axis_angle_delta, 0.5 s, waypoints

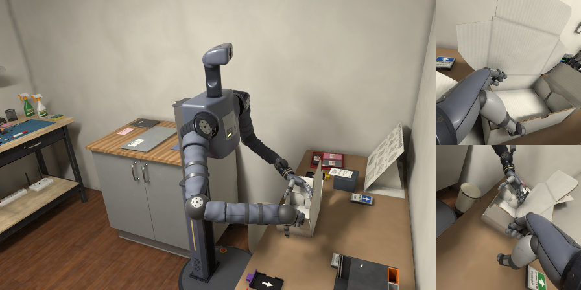R 467 -230 916, -1 18 -98, -3 98 18, 49, tips 15 15 124, 21 79 126, 4 78 125, -12 79 122, -27 81 109. L 433 60 880, 16 -80 -58, -98 -5 -20, 96, tips 15 17 121, 21 -110 122, 4 -110 123, -11 -105 121, -22 -111 97. Base. Camera 730 -1289 1789, -43 81 -41, 89 44 -7

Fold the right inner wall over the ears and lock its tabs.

right position: 0.0 6.7 0.4; rotation: 0.61 -0.27 -0.75 1.2; thumb: 0.0 0.0 0.0; index: 0.1 0.0 0.0; middle: -0.1 0.1 0.0; ring: 0.0 0.0 0.0; little: 0.0 0.0 0.0
left position: -0.3 -0.1 -1.2; rotation: -0.43 0.89 -0.16 3.2; thumb: -0.1 0.0 0.0; index: 0.0 0.0 0.0; middle: 0.0 0.0 0.0; ring: -0.2 0.0 0.0; little: -0.5 0.7 0.5
base: 0.0 0.0 0.0
